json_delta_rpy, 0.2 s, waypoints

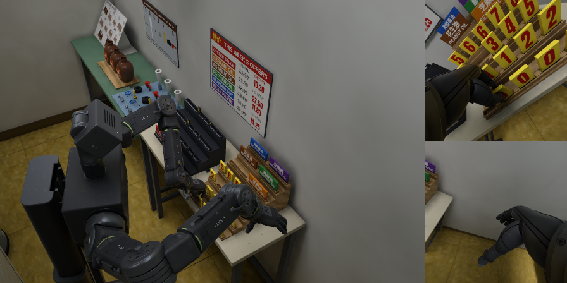R 528 -227 406, 0 0 -100, 100 0 0, 81, tips 13 -10 103, 18 89 104, 3 90 105, -11 90 102, -24 88 86. L 398 205 55, 0 0 -100, -94 -35 0, 0, tips 13 -30 104, 13 -47 106, 5 -37 60, -8 -34 53, -18 -33 48. Base. Camera 251 -849 1344, 14 73 -67, 98 -19 0

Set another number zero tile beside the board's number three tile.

{"right": {"position": {"x": -0.1, "y": 0.0, "z": 0.1}}, "left": {"position": {"x": -0.6, "y": 2.3, "z": 20.3}, "thumb": {"thumb_x": 0.2, "thumb_y": -4.0, "thumb_z": -1.2}, "index": {"index_x": 0.1, "index_y": 3.4, "index_z": -1.0}, "middle": {"middle_x": 0.0, "middle_y": 0.1, "middle_z": -0.3}, "ring": {"ring_x": -0.1, "ring_y": -0.1, "ring_z": -0.2}, "little": {"little_x": 0.1, "little_y": 0.0, "little_z": -0.1}}, "base": {"forward": -0.1, "left": 0.1, "turn_left": 0.0}}
